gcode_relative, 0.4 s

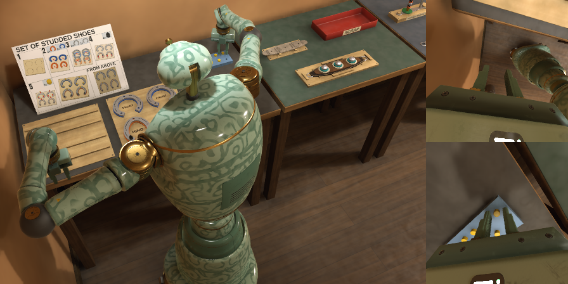R 522 -598 27, 0 0 -100, -79 -62 0, 26. L 343 400 126, 0 0 -100, -38 -92 1, 35. Base. Camera -628 595 1303, 46 -45 -77, -70 -71 -1

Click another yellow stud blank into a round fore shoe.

T1 G91 G1 X-0.4 Y-0.2 Z-3.3
